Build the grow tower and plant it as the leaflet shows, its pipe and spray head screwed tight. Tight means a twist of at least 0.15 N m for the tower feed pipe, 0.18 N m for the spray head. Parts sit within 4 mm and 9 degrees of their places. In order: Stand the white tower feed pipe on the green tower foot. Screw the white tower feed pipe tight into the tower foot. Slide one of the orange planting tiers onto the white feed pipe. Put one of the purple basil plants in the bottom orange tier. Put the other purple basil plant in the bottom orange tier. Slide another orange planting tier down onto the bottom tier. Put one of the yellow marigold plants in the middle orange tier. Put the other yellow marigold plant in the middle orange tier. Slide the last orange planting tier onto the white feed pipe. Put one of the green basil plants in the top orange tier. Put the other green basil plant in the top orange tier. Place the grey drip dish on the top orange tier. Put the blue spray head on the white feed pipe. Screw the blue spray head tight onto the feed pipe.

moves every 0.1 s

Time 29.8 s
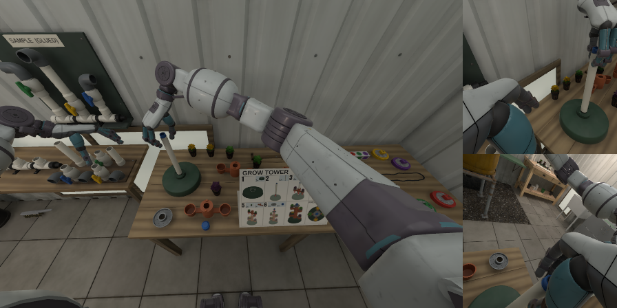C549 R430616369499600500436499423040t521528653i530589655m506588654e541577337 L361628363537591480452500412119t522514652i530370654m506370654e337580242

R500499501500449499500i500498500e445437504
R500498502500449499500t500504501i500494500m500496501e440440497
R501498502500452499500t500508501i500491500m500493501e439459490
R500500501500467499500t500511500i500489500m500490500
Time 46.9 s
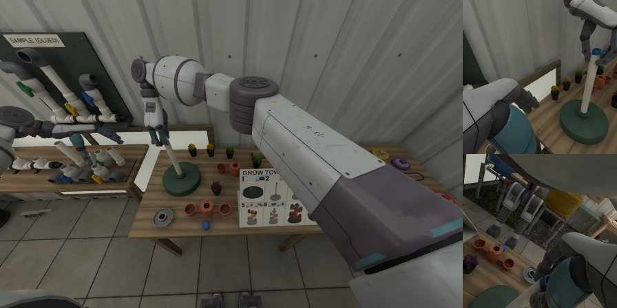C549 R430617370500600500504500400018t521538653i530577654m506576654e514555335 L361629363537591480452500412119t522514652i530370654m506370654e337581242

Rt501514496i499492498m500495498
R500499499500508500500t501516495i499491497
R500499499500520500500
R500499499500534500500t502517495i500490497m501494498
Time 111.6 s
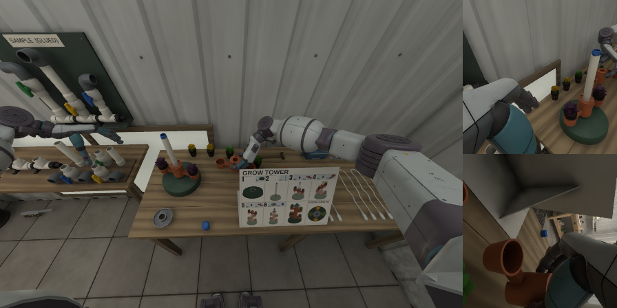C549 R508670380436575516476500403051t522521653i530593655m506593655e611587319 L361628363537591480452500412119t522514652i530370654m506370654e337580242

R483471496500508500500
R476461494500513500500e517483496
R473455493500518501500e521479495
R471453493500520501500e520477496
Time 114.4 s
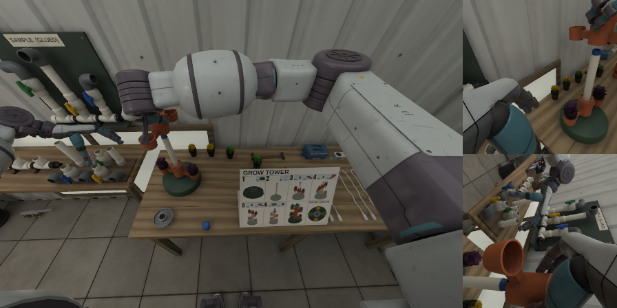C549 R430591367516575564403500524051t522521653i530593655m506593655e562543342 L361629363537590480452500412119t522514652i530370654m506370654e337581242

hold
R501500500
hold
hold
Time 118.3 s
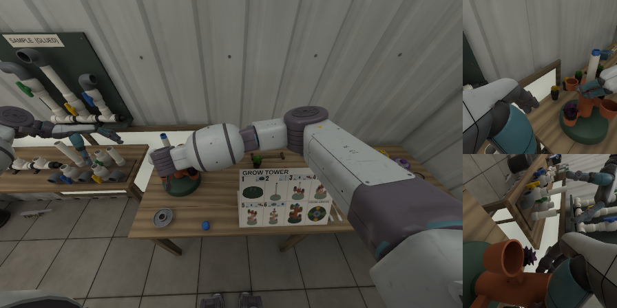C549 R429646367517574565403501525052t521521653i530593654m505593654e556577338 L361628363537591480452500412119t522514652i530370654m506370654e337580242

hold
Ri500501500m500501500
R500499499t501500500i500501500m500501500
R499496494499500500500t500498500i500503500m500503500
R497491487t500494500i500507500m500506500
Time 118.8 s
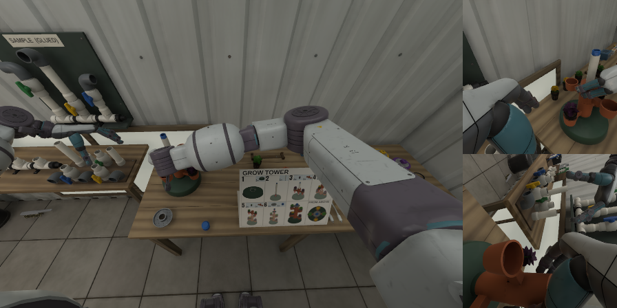C549 R429646366518574565403501525057t521518653i530595655m505596655e556576337 L361628363537591480452500412119t522514652i530370654m506370654e337580242

R494484479498500501500t500492500i500509500m500509500
R493478474497500501500t501500500i500501500m500501500e494490502
R493468473495500501500t501500500i500501500m500501500e495483504
R495462475494500501500t500499500i500501500m500501500e498480505
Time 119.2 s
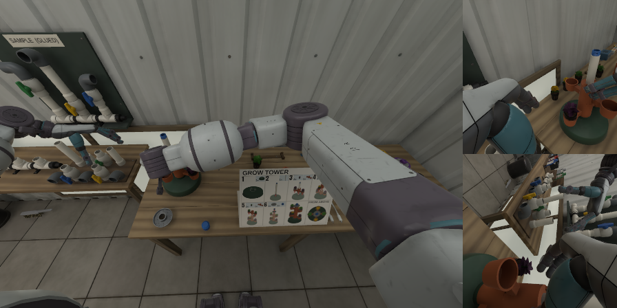C549 R426637357516577562403500525066t521514653i530601655m505601655e554573339 L361628363537591480452500412119t522514652i530370654m506370654e337580242

R502467470491500502500t500498500e505486503
R512478466490500502500e515494502
R530490472490500503500e533499499
R546500484491500502500e550502496
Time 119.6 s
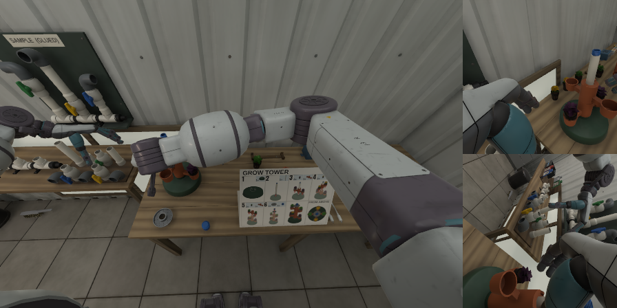C549 R431628344513584552403500524070t521513653i530603655m505603655e560570339 L361629363537590480452500412119t522514652i530370654m506370654e337581242

R556505500491500502500e563500493
R555506514492500502500e565497490
R547510531492500502500
R536513543492500502500
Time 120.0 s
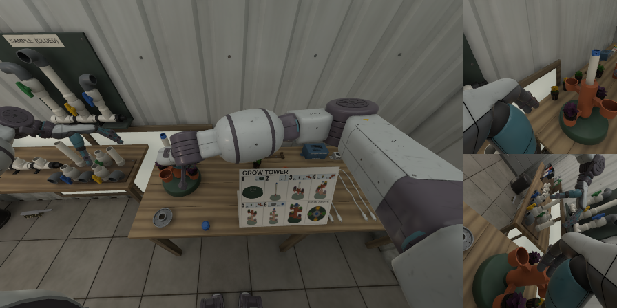C549 R451630348510590543403500524070t521513653i530603655m505603655e584569336 L361628363537591480453500412119t522514652i530370654m506370654e336580242

R527517551492500501500
R523519554492500501500e522494495
R521518554493500502500e516492497
R521517554493500502500
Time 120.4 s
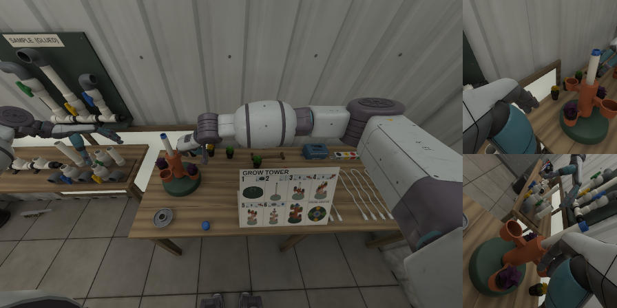C549 R461637368509594533403501524070t521513653i530603655m505603655e594567333 L361628363537591480453500412119t522514652i530370654m506370654e337580242

R520517553494499502500
R521517554495500502500
R521518553496500501500
R520518552498500501500e495500501
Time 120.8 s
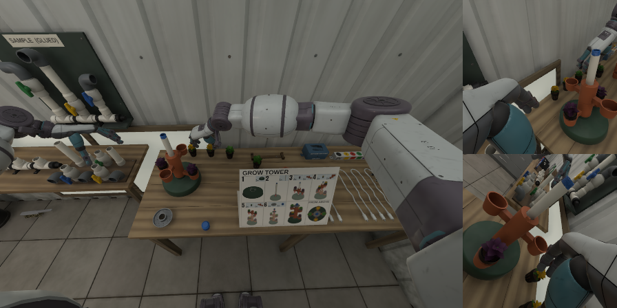C549 R469644389507596525403501523070t521513653i530603655m505603655e595566333 L361628363537591480452500412119t522514652i530370654m506370654e336580242

R519519551e492503502
R519522549e490508502
R516531541500500500500e487517501
R512536532e486521500
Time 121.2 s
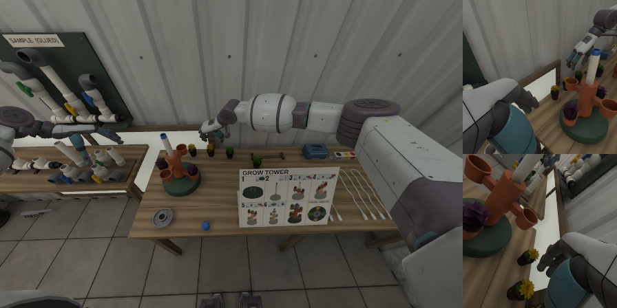C549 R476654408506597524403500523070t521513653i530603655m505603655e591569333 L361629363537591480452500412119t522514652i530370654m506370654e337580242

R507532519e489518499
R503524508
R500511501
hold
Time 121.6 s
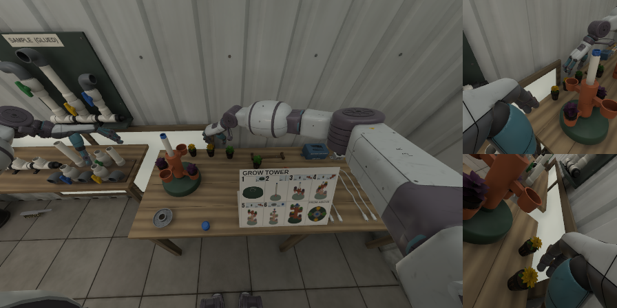C549 R478663413506597525403500523070t521513653i530603655m505603655e588575333 L361628363537591480452500412119t522514652i530370654m506370654e337580242

R501501499
hold
hold
hold
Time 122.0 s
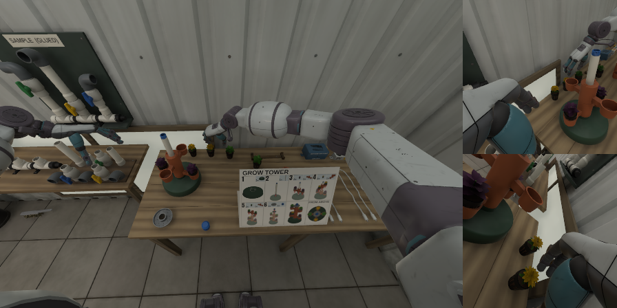C549 R478664413506597525403500523070t521513653i530603655m505603655e588575333 L361628363537591480452500412119t522514652i530370654m506370654e337580242

hold
hold
hold
R497504500
R493510500
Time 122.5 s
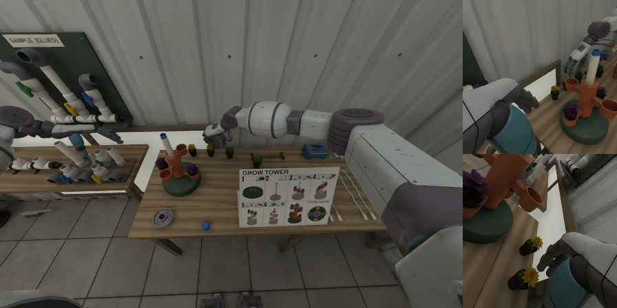C549 R478664413506597525403500523070t521513653i530603655m505603655e588575333 L361628363537591480452500412119t522514652i530370654m506370654e336580242

R485520500
R479526501
R475529502
R478529504t500502500i500498500m500498500e470516500
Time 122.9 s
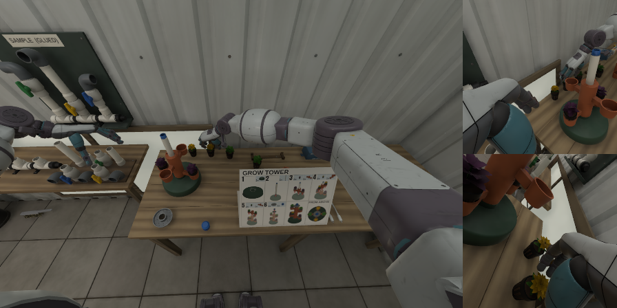C549 R470675414506597524403500523070t521513653i530603655m505603655e579582333 L361628363537591480452500412119t522514652i530370654m506370654e337580242

R486527506t500506500i500495500m500495500e476514499
R495525506t500509500i500491500m500491500
R500520504t500511500i500490500m500490500
R501514504t500511500i500489500m500489500
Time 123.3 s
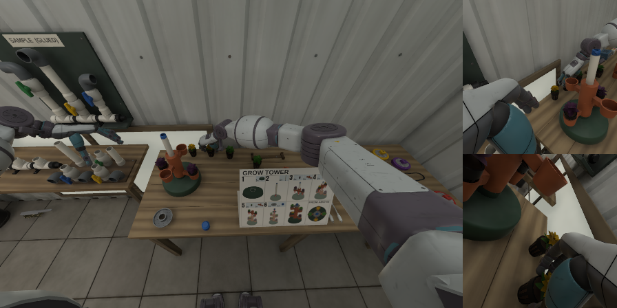C549 R467684416506597525403500523049t522523653i530592655m505593655e571587332 L361628363537591480452500412119t522514652i530370654m506370654e337580242

R501507503t500509500i500495500m500495500
Rt500497500i500499500m500499500
Rt500502499i500498499m501498499
Rt500507499i500495499m501497499
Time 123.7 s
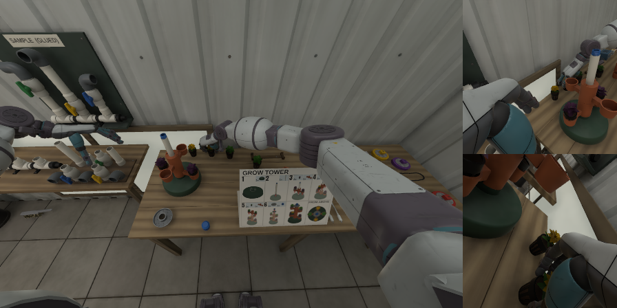C549 R468685416506597525403500523045t521524653i530589654m506590655e570589332 L361628363537591480452500412119t522514652i530370654m506370654e337580242

Rt501512498i499493499m500496499
hold
R500500500t501512498i500493499m500494499
R500499500i500492499
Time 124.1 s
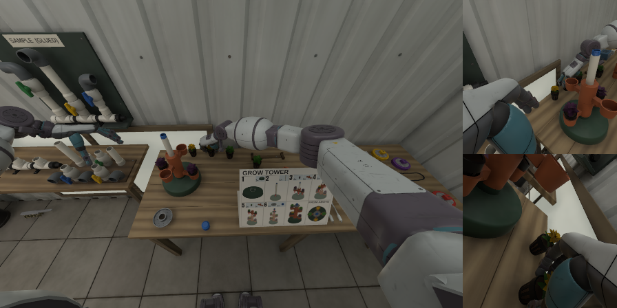C549 R468685416506597525403500523043t522526653i530588654m505590655e570589332 L361628363537591480452500412119t522514652i530370654m506370654e337580242

R500493500
R500486500
R500476501
R499472500e508482505
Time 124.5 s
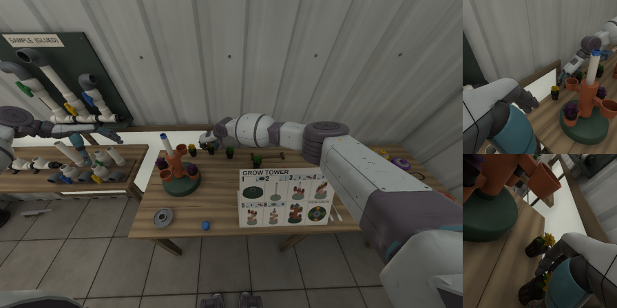C549 R468679416506597525403500523043t522526653i530588655m506589655e572586333 L361628363537591480452500412119t522514652i530370654m506370654e337580242

R499475500e507483505
R500483499
R501493499
R500497501
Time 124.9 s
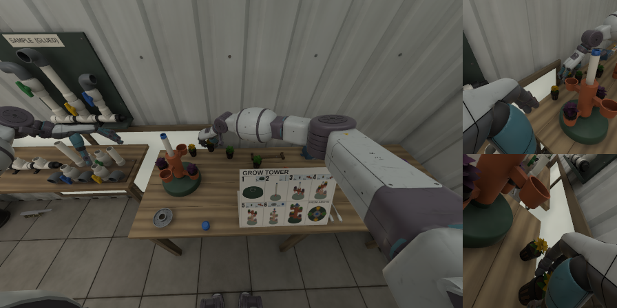C549 R468673416506597525403500523043t522526653i530588655m506589655e575581334 L361628363537591480452500412119t522514652i530370654m506370654e337580242

hold
hold
hold
R497493497
R493485493
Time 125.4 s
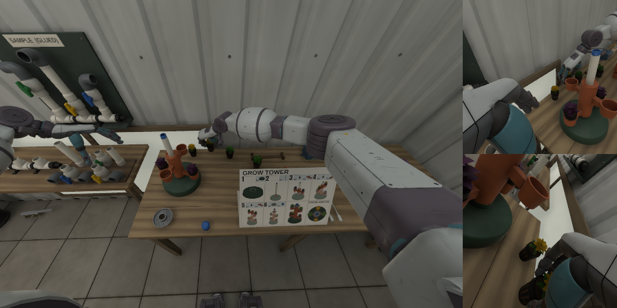C549 R467672416506597525403500523043t522526653i530588655m506589655e575581334 L361628363537591480452500412119t522514652i530370654m506370654e337580242

R485471488
R480461483e502476506
R475453480e501472507
R474451479e499471507
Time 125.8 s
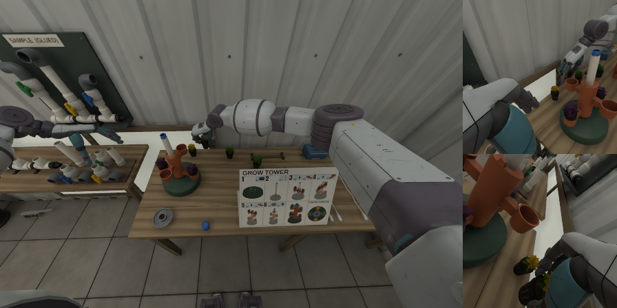C549 R460658410506597526403500523043t522526653i530588655m506589655e576572337 L361628363537591480452500412119t522514652i530370654m506370654e337580242

R474452478e497474507
R474451478e495473506
R472451477e492474506
R469457475e488477505
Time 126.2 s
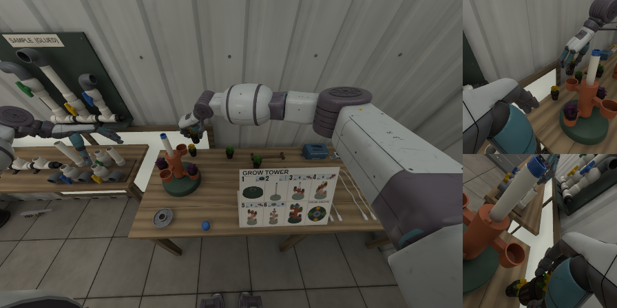C549 R449638401506597525403500523043t522526653i530588655m506589655e574562339 L361628363537591480452500412119t522514652i530370654m506370654e337580242

R466475471e482487505
R464493470e478496503
R470505476
R481508485
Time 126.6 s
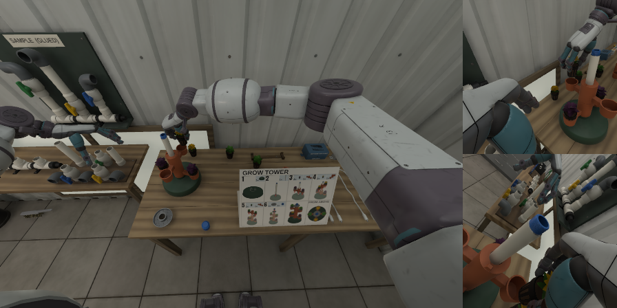C549 R436633390506597525403500523043t522526653i530588655m506589655e566559341 L361628363537591480452500412119t522514652i530370654m506370654e337580242

R492506494
hold
R501500500
hold
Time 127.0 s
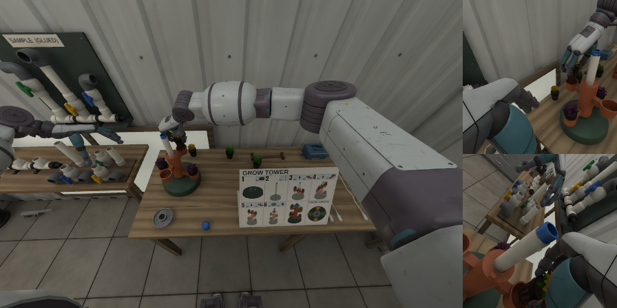C549 R434634389506597525403500523043t522526653i530588655m506589655e564560341 L361628363537591480452500412119t522514652i530370654m506370654e336580242

hold
hold
R499504500500500501500
R499508499
